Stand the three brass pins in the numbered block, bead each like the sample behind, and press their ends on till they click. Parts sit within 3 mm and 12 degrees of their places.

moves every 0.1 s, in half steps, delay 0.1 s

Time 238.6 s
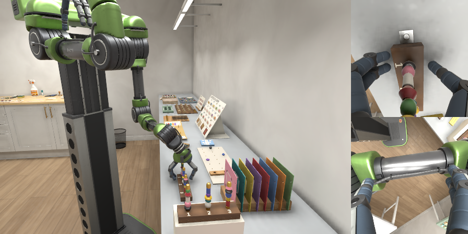C516 R415471433500600500579500438126t500425646i512574647m488574647e453496405 L507641464500600499599499489065t500541640i512459641m488460641e448579542

L499520504
L499522504
L497522506
hold
hold
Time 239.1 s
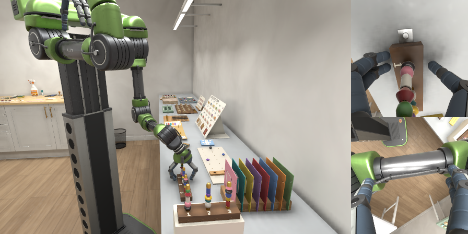C516 R415471433500600500579500438126t500425646i512574647m488574647e453496405 L508642464501600499599499489065t500541640i512459641m488460641e448579542

hold
hold
hold
L496526507
L496530507
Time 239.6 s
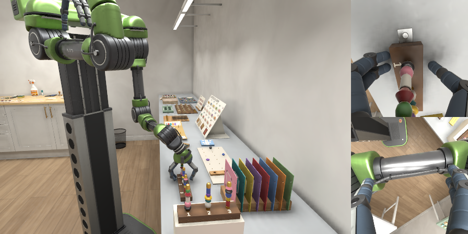C516 R415472433500600500579500438126t500425646i512574647m488574647e453496405 L508642464501600499599499489065t500541640i512459641m488460641e448580542

hold
hold
hold
hold
hold
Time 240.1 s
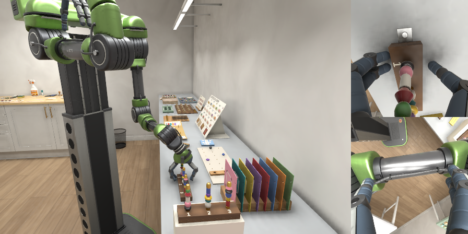C516 R415471433500600500579500438126t500425646i512574647m488574647e453497405 L508642464501600498599499489065t500541640i512459641m488460641e449579542

hold
L493534510
L493538510
hold
L493538510
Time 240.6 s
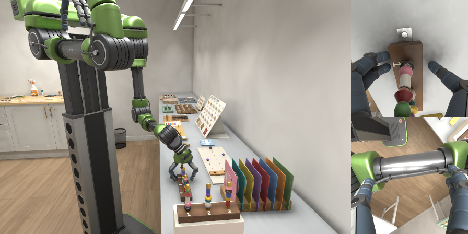C516 R415471433500600500579500438126t500425646i512574647m488574647e453496405 L508642464501600498599499489065t500541640i512459641m488460641e449579542

hold
hold
hold
hold
L493542510
L493546510
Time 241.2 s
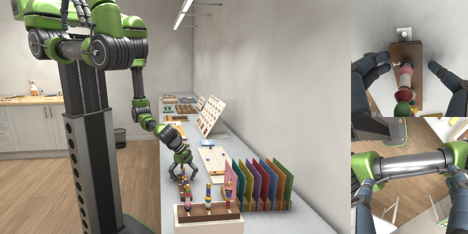C516 R415471433500600500579500438126t500425646i512574647m488574647e453497405 L508642464501600498599499489065t500541640i512459641m488460641e449579541

hold
hold
hold
hold
hold
hold
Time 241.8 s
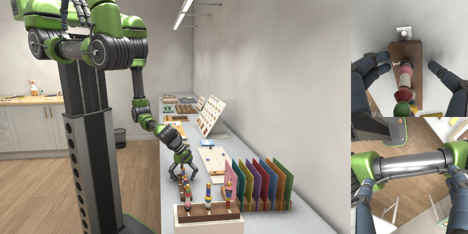C516 R415471433500600500579500438126t500425646i512574647m488574647e453497405 L508642463501600498599499489065t500541640i512459641m488460641e449579541

hold
hold
hold
hold
hold
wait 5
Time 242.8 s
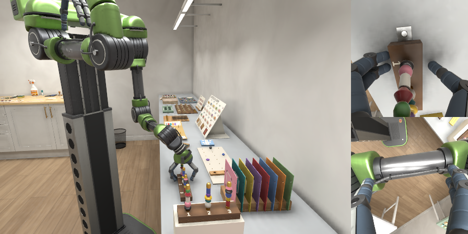C516 R415471433500600500579500438126t500425646i512574647m488574647e453496405 L508642463501600498599499489065t500541640i512459641m488460641e449579541

hold
hold
hold
hold
hold
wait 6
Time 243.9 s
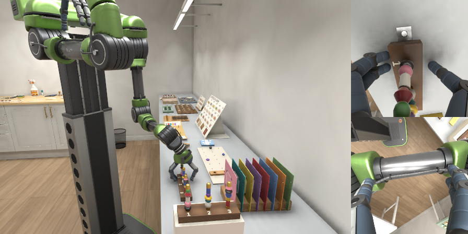C516 R415471433500600500579500438126t500425646i512574647m488574647e453496405 L508642463501600498599499489065t500541640i512459641m488460641e449579541

hold
hold
hold
hold
hold
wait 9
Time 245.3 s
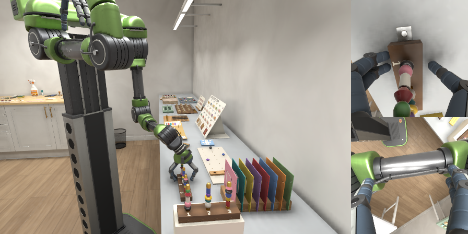C516 R415471433500600500579500438126t500425646i512574647m488574647e453496405 L508642463501600498599499489065t500541640i512459641m488460641e449579541

hold
hold
hold
hold
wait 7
L494526513
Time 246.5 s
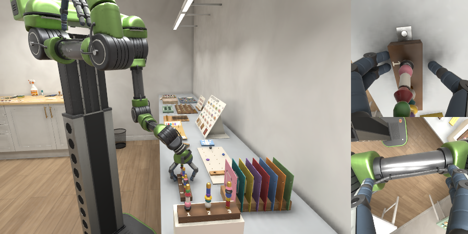C516 R415471433500600500579500438126t500425646i512574647m488574647e453496405 L508642463501600498599499489065t500541640i512459641m488460641e449579541

L492504515t500496494i500505494m500504494
L493482510t500488489i500512489m500512489
L496462507t500490498i500507499m500507499
L497444503501500499500t500480494i500514498m500514498
L496438504t500482491i500514495m500513495
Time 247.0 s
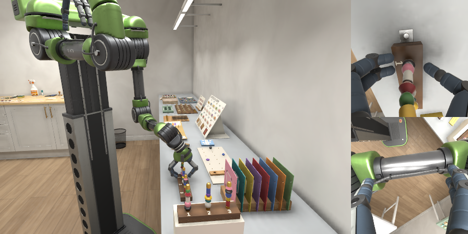C516 R416471433500600500579500438126t500425646i512574647m488574647e453496405 L508637464500600500599500489042t500529635i512469637m488470636e448580543

L494440503t500484489i500514492m500513492
L499448501t500500498i500492497m500491497
L500462500500496500500i500496499m500495500
L501478499500492500500t500504504i500501500m500500501
L500490500500490500500t500494498i500512497m500511497
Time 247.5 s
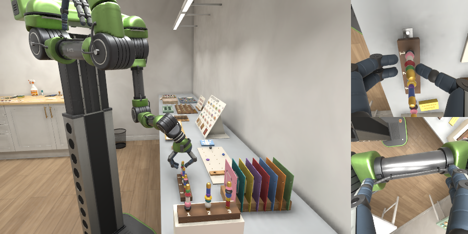C516 R415471433500600500579500438126t500425646i512574647m488574647e453496405 L507627465500600500600500491028t500519629i512475631m488475631e448580542

L500494500500488500500t500501501i500503500m500503500
L499496501500488500500t500497499i500503499m500503499
L499496501500488500500t500504502i500499501m500500501
L499496501500488500500
L499496501500488500500
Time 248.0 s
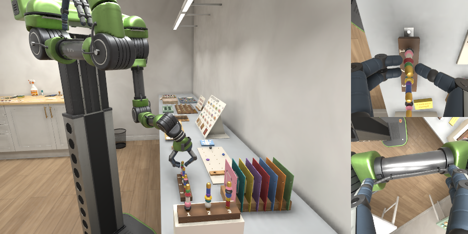C516 R415471433500600500579500438126t500425646i512574647m488574647e453496405 L507626464500600500600500499020t500518629i512481630m488481630e449579541

L499496501500488500500
L500496500500488500500
L499496499500488500500
L499494499500488500500
L497494500500488500500
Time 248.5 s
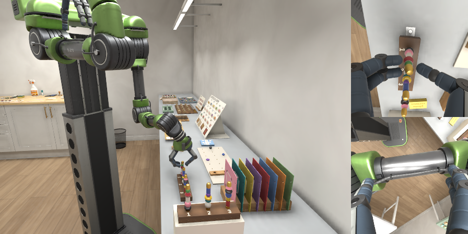C516 R415471433500600500579500438126t500425646i512574647m488574647e453496405 L507625464500600500600500508022t500520629i512481630m488481630e450579539

L499494501500488500500
L499496501500488500500
L499496501500488500500
L500496500500488500500
L500496500500490500500
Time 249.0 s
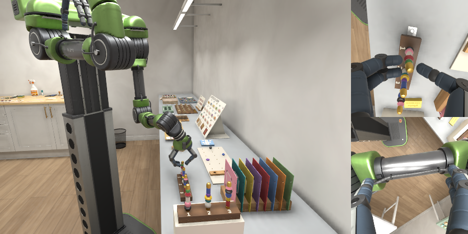C516 R415471433500600500579500438126t500425646i512574647m488574647e453496405 L507624464500600500599500516022t500520629i512481630m488481630e450579538

L500496500500488500500
L500496500500488500500
L500496500500488500500
L499496501500488500500
L499496501500488500500
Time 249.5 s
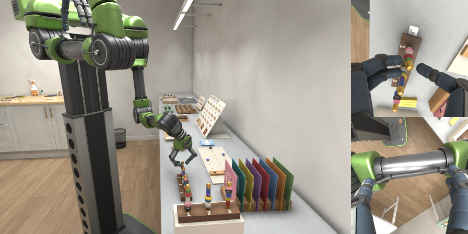C516 R415471433500600500579500438126t500425646i512574647m488574647e453496405 L508624464500600500597500525022t500520629i512481630m488481630e451579536

L499496501500488500500
L500494500500490500500
L499494499500488500500
L497494500500488500500
L499496501500488500500
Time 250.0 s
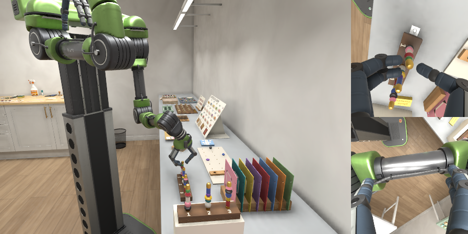C516 R415471433500600500579500438126t500425646i512574647m488574647e453496405 L508623463500600500594500534022t500520629i512481630m488481630e452579534

L499496501500488500500
L500496500500490500500
L500496500500492500500
hold
hold
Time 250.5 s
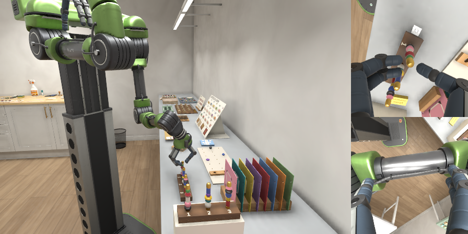C516 R415471433500600500579500438126t500425646i512574647m488574647e453496405 L508622463500600500592500540022t500520629i512481630m488481630e453578533

hold
Lt500495500i500505500m500505500
hold
Lt500495500i500505500
Lt500495500i500505500m500505500
Lt500495500i500505500m500505500
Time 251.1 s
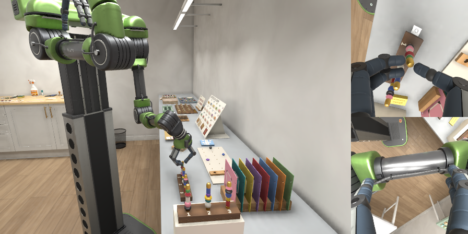C516 R415471433500600500579500438126t500425646i512574647m488574647e453496405 L508622463500600500591500540012t500515629i512486630m488486630e453578533

Lt500495500i500505500
Lt500497500i500505500m500505500
Lt500501500i500500499m500505501
Li500500499m500505500
Lt500499499i500502499m500500499
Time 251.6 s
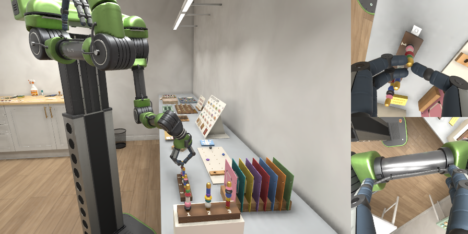C516 R415471433500600500579500438126t500425646i512574647m488574647e453496405 L508622463500600500591500540005t500512630i512488631m488492631e453578533

Lt500497499m500499499
hold
hold
hold
L499488501
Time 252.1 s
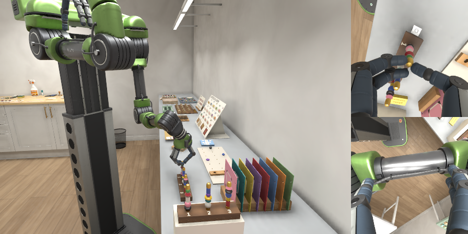C516 R415471433500600500579500438126t500425646i512574647m488574647e453496405 L508622463500600500591500540003t500510629i512488632m488492630e453578533

L499478501
L499472501
L499474501
L500482497
L502490491
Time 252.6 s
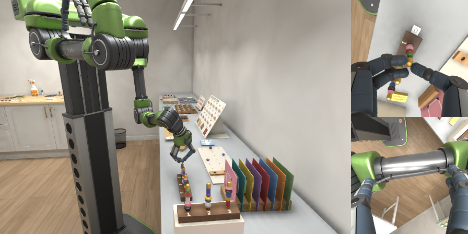C516 R415471433500600500579500438126t500425646i512574647m488574647e453496405 L508618463500600500591500540003t500510629i512488632m488492630e453578532

hold
L501498496
hold
hold
hold
L498502509496500510500
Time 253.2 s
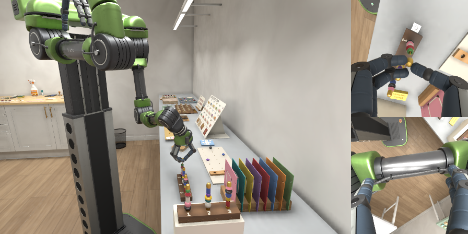C516 R415471433500600500579500438126t500425646i512574647m488574647e453496405 L508617462500600500591500540003t500510629i512488632m488492630e454578531

L496504513491500519500
L499508513491500519500
L499510507
L500512503
L499514501
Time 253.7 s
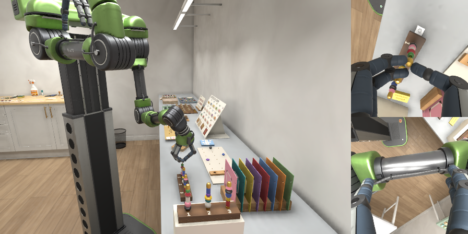C516 R416471433500600500579500438126t500425646i512574647m488574647e453496405 L508619463491599496591510540003t500510629i512488632m488492630e454578532

L499512501
L499512501
L499510501
L499510501
L499506501
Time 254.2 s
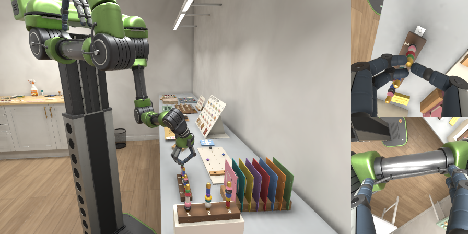C516 R415471433500600500579500438126t500425646i512574647m488574647e453496405 L508622463491599496591510540003t500510629i512488632m488492630e454578533

hold
hold
L499498501i500503498
hold
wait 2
Lt500499500i500502499
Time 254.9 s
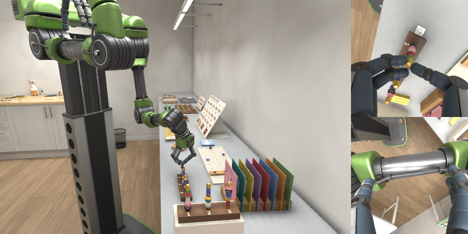C516 R416471433500600500579500438126t500425646i512574647m488574647e453496405 L508622463491599496591510540003t500510629i512488631m488492630e454578532

L499500501t500499500i500501500
Lt500501500i500499500m500499500
Lt500503500i500497500m500497500
Lt500505500i500496500m500495500
Lt500507500i500493500m500492500
Lt500510500i500492499m500489500
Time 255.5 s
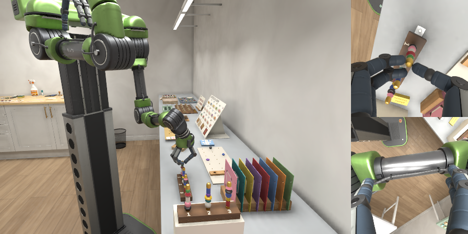C516 R415471433500600500579500438126t500425646i512574647m488574647e453496405 L508622463491599496591510540012t500515629i512484631m488488630e454578532

Li500495499
Lt500505500
hold
Lm500499501
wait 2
L496504507505500488500t500507500i500493500m500493500
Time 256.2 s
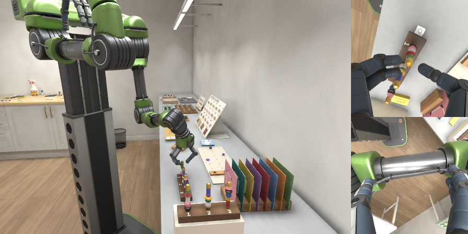C516 R415471433500600500579500438126t500425646i512574647m488574647e453496405 L508622463491599496591510540026t500522629i512479631m488479631e454578533

L492510512509500481500t500515506i500485506m500485506
L491518513509500481500t500520515i500479515m500479515
L493522507t500515513m500484513
L496528504t500509509m500491508
L499532501
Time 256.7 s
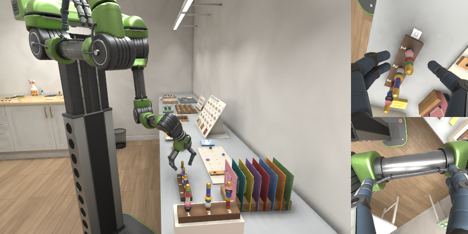C516 R415471433500600500579500438126t500425646i512574647m488574647e453496405 L507626465500600500591500540069t500543643i512457645m488457645e452579534

L500536503
L500536503
L499536501
L499536501
L499536501
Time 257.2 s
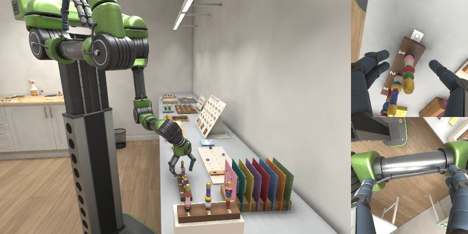C516 R415471433500600500579500438126t500425646i512574647m488574647e453496405 L507634465500600500591500540070t500544645i512457646m488457645e452579535

L499536501
L499530501
L499524501
L499516501
L499512501
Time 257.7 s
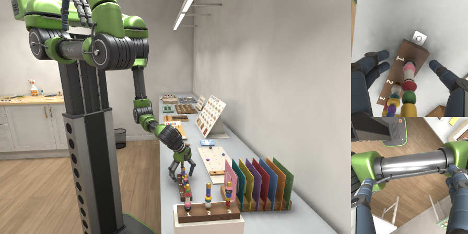C516 R415471433500600500579500438126t500425646i512574647m488574647e453496405 L507640465500600500591500540070t500544645i512457646m488457645e452579535

L499510501
L499510501
L497510503
L497512506
L497516506
